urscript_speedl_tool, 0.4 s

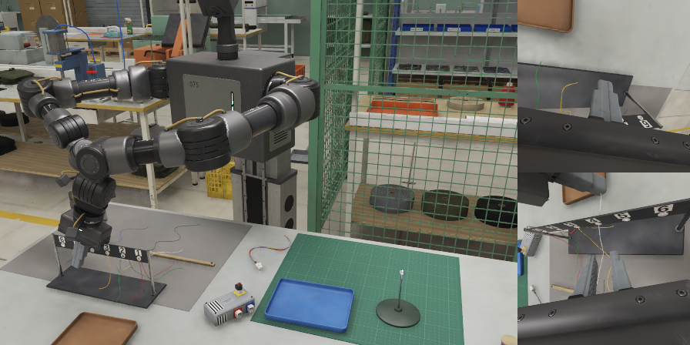R -435 606 1099, 25 79 -56, -93 36 9, 20. L -451 627 978, -35 94 3, -89 -34 30, 0. Base. Camera 1537, -1 38 92, 100 3 0

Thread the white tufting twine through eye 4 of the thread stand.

speedl(in_tool([-0.059, 0.095, -0.015, -0.47, -0.08, 0.33]), a=5) # right
rq_move(209) # right
speedl(in_tool([0.070, -0.029, 0.086, -0.10, 0.37, -0.02]), a=5) # left
rq_move(255) # left
set_base([0.000, 0.000, 0.000])
